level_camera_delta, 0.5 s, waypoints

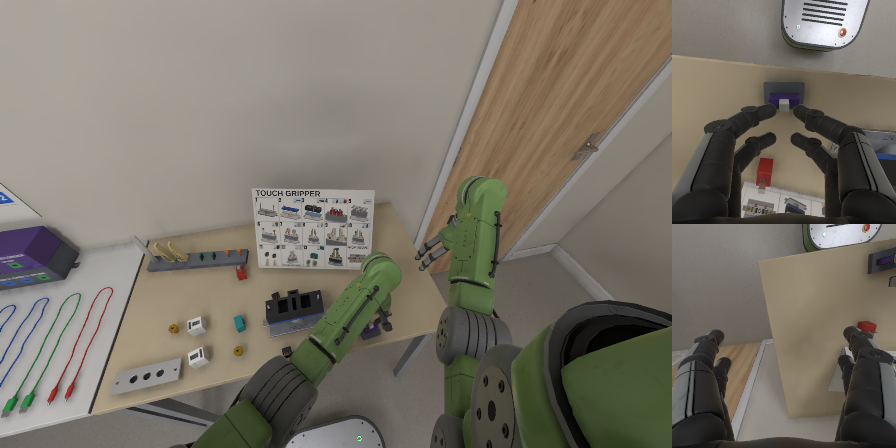R 319 622 426, 0 100 0, -99 0 -11, 126, tips 18 -74 147, 18 74 147, -18 74 147, -18 -74 147. L 100 752 309, 0 100 0, -96 0 -29, 17, tips 18 17 146, 18 -16 146, -18 -16 145, -18 16 145. Base. Camera 823, 0 74 67, 100 0 0

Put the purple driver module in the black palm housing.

R500500500500499500500i500500500m500500500r500500500 L500515500500500500499t500501501i500500501m500505502r500494502 B501500500
